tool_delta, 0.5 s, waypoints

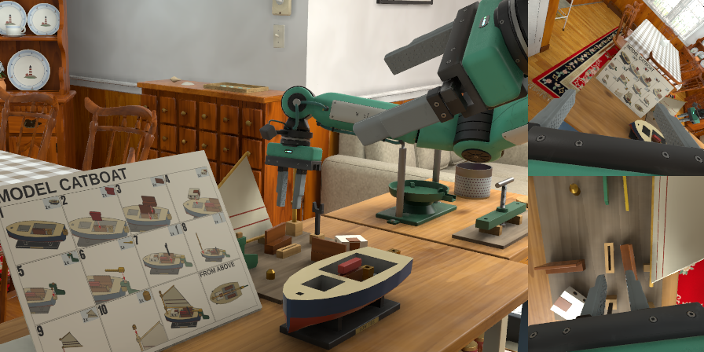R 59 410 1528, -9 98 -17, -85 1 53, 27. L 111 77 669, -75 43 51, 33 -42 84, 110. Camera 527, 0 23 97, 100 -2 0

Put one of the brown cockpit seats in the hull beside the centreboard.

R479531510499499499500 L500499500500500500500
